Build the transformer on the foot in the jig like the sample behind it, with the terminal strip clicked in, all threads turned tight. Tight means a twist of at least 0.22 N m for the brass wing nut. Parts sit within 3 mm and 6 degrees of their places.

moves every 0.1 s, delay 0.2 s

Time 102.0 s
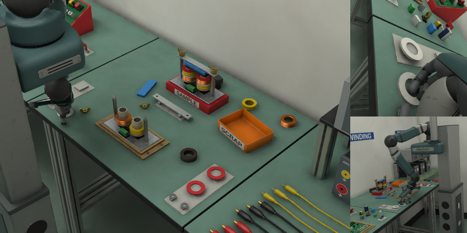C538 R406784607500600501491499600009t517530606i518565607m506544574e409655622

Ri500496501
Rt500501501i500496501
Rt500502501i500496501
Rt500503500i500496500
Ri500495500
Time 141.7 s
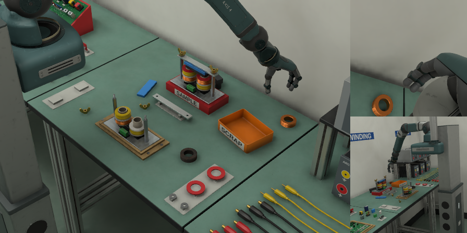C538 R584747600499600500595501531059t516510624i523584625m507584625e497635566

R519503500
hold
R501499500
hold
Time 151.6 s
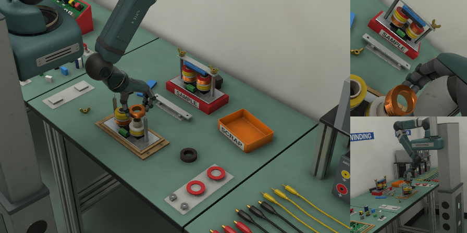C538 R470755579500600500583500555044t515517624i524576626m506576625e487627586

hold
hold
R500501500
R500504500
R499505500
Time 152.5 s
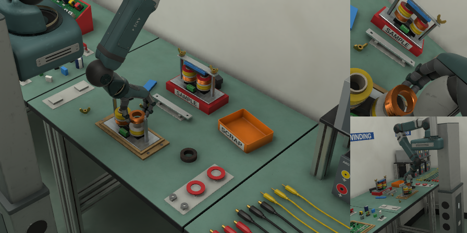C538 R470759579500600500583500555044t515517624i524576626m506576625e487632586

R500514500
R500510500500500500500
hold
hold
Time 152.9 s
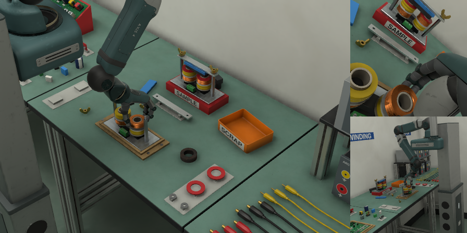C538 R470764579499600500584501555044t515517624i524576626m506576625e487636586

Rt502515497i499492498m500493498
R500499500t501505500i500497500m500498500
Rt500499500i500501500m500501500
R500497500t499497500i500503500m500503500
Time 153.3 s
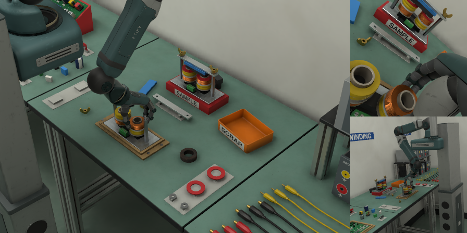C538 R470764579499600500584500555045t515516624i524576625m506576625e487636586

R500487500t500496500i500505500m500505500
R500476500t500492500i500509500m500509500
R500471500t500494500i500507500m500507500
R501473499t500497500i500504500m500504500
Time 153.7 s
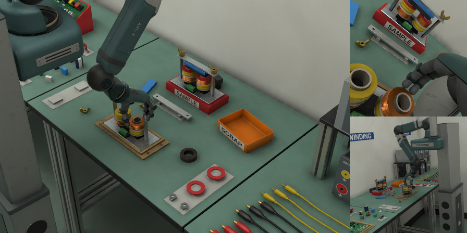C538 R470759579499600500584500555055t515511624i524581626m506581626e487631586

R506479495500503500500
R513487490500506500500
R524494483500511500500i500499500
R535497476500515500500
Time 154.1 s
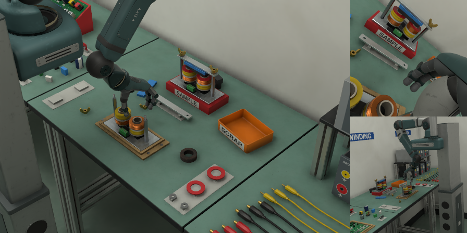C538 R472750577500600500586500551062t515508624i524585626m506585626e489621583

R540500470500517500500
R542502468500516499500
R544504467500515499500
R544504468500514499500
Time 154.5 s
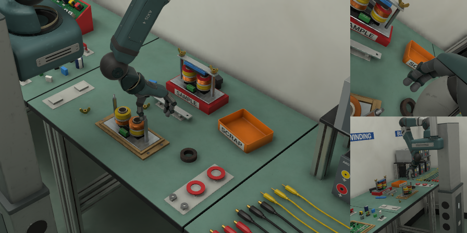C538 R489750567500600501595500530061t515508624i524585626m506585626e496616565

R542505468500512499500
R540507469499511499500
R533511474500508500500
R527515479500506500500
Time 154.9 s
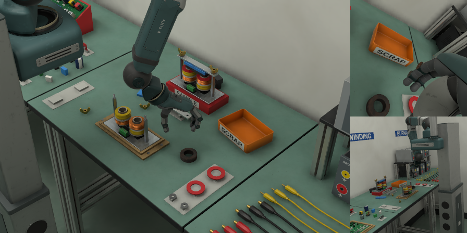C538 R507752554501600501599499512061t515508624i524585626m506585626e500614549

R526521480500506499500
R527525479500506499500
R527527479500505500500
R526526479499505500500
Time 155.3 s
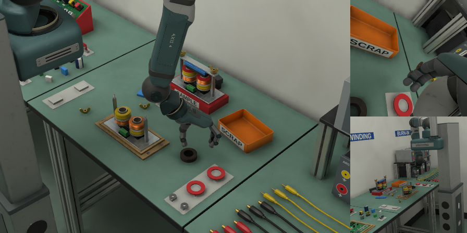C538 R519761546501600501600499502061t515508624i524585626m506585626e501621541

R523523482500504499500
R520519485500503499500
R512511490
R504503496500501500500
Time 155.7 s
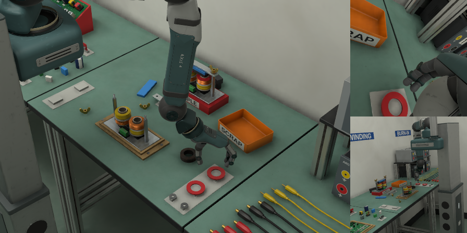C538 R529771539501600500600499496061t515508624i524585626m506585626e501631536

hold
hold
R497505501
R496511502500499500500
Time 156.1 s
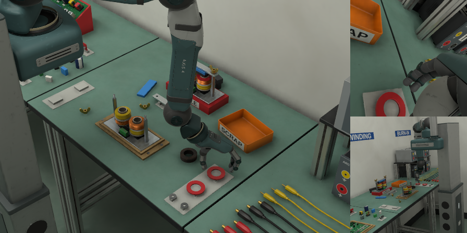C538 R531772538501600500600499495061t515508624i524585626m506585626e501631535

R497514501
R499513500
R499509500
hold
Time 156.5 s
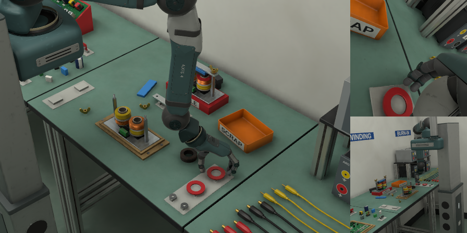C538 R529777538501600500600499496061t515508624i524585626m506585626e501637535

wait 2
Rt500505500i500496500m500495500
hold
Ri500496500m500495500
Rt500504500i500495500m500495500
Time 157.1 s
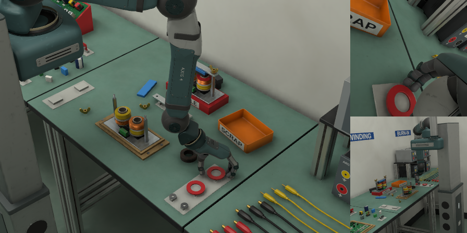C538 R529778538501600500600499496055t515511625i524582626m506582626e501637535

Rt500504500i500495500m500495500
Rt500504500i500495500m500495500
Rt501500500i500499500m500499500
Rt501508499i500496499m500497499
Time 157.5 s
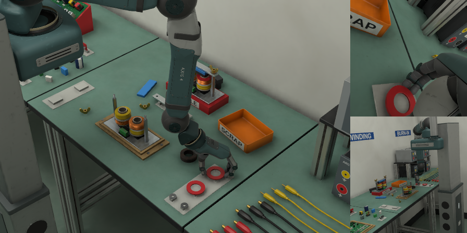C538 R529778538501600500600499496049t515514625i524578626m506578626e501637535

Rt501517498i499493499m500493498
Rt501523496i499490498m500490497
R500494500t501521496
R499483500t501522496i499487498m500489497
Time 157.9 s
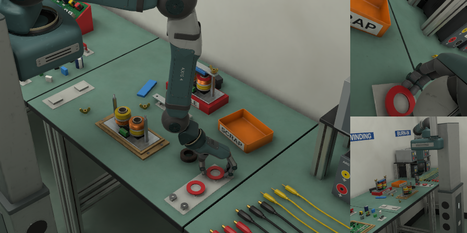C538 R529778538501600500600499496047t515515624i524577625m506576625e501637535

R495474503500499500500
R489469509500498500500
R481468516500496500500t502522496
R472468522500494500500
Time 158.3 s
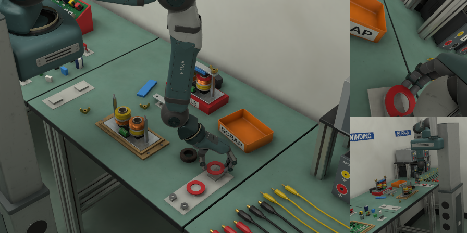C538 R528770539502600500600498497045t514516624i524577625m506576625e501628537

R466470527500493500500
R464472529500492500500
R462475531500491500500
R461477532500489501500
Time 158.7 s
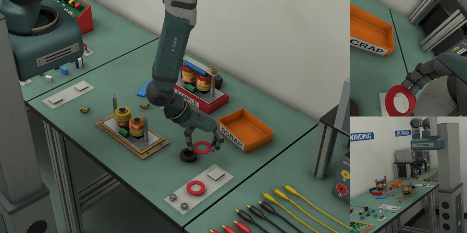C538 R515756548502600500600498506045t514516624i524577625m506576625e500616545

R460479533500488501500
R460481533500488500500
R460483533501486500500
R459486534500485501500
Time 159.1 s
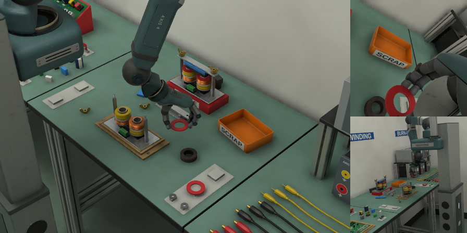C538 R498746561502600500598498522045t514516624i524577625m506576625e497610559

R459493533500484501500
R461502532500484500500
R464511530501484500500t503522495i498488498
R466520528501484501500
